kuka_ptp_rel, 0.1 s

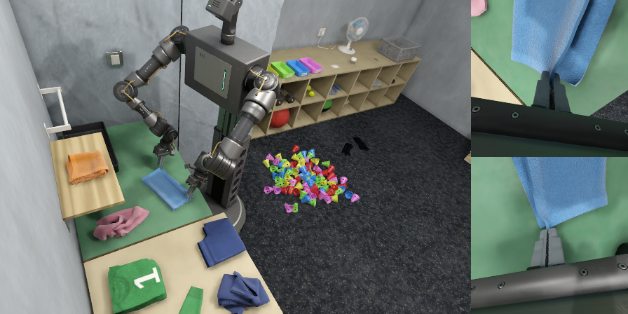R joints 53 18 -125 103 -46 -62 81, 321 -151 805, 32 -2 -95, 95 -6 32, 1. L joints 56 10 -138 99 -25 -71 69, 356 120 800, 52 -3 -85, -85 5 -52, 4. Torso joints 935. Base. Camera 1062 803 2058, -61 -39 -69, -64 75 15

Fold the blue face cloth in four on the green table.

R: PTP_REL {A1 -0.32, A2 -0.18, A3 -0.99, A4 -0.45, A5 1.98, A6 -0.43, A7 -1.01}
R: GRIP(0.0)
L: PTP_REL {A1 -0.35, A2 -0.63, A3 -1.13, A4 -0.56, A5 1.16, A6 -0.37, A7 0.10}
L: GRIP(6.2)
